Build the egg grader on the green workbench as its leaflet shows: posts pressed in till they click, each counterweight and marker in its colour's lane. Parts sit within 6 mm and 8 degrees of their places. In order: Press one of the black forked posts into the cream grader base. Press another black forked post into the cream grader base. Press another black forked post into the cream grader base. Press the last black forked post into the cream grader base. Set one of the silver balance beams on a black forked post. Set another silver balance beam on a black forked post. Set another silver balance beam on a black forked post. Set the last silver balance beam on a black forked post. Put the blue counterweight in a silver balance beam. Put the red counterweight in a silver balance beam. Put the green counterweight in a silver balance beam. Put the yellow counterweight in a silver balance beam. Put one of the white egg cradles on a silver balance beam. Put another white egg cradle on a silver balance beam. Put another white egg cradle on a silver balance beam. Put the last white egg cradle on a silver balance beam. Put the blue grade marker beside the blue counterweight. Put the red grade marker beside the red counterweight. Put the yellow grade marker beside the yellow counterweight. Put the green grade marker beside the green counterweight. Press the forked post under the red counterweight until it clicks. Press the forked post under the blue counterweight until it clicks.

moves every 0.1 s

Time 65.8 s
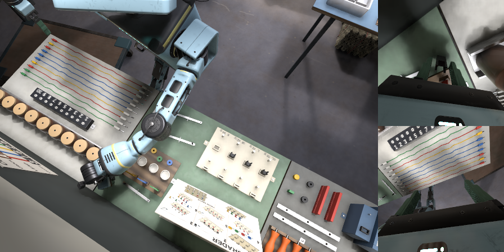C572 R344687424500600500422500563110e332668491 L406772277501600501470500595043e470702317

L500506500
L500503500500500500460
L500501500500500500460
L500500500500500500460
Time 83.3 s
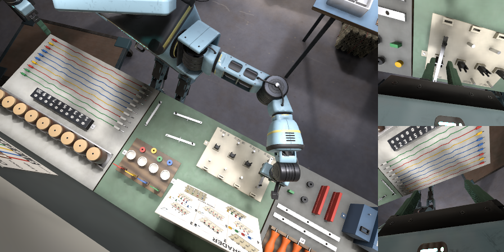C572 R344687424500600500422500563110e332668491 L586754276500600501413499549028e581694352

L500487500
L500494500
hold
L500500500
hold
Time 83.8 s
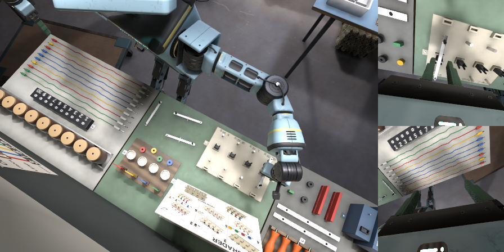C572 R344687424500600500422500563110e332668491 L586751276500600502413499549028e581694352

B497502503
B488508512
B476516523
B465523533
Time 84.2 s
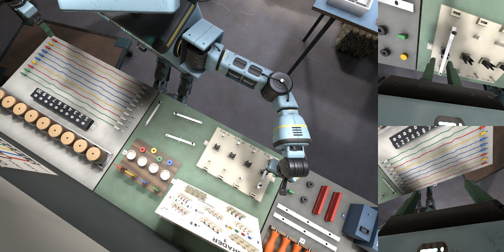C572 R349688421501600500420501560110e336668488 L597750281501600502411500546028e590694358

B459527539
B458527540
B463524535
B471519528
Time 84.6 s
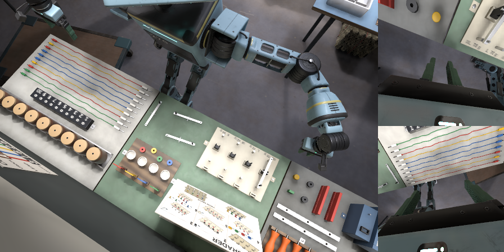C572 R374687415500600500414500551110e351668480 L635751305499600502407499536028e618694379

B484511517
hold
hold
hold
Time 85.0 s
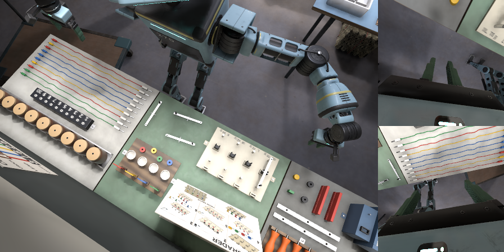C572 R379687414500600500412500548110e355668477 L644751311499600501406499533028e625694385

hold
hold
hold
hold
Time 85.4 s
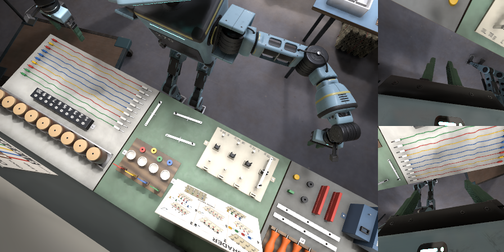C572 R379687414500600500412500548110e354668477 L643751311500600502406499533028e625694385

hold
hold
hold
L487501504500501500503
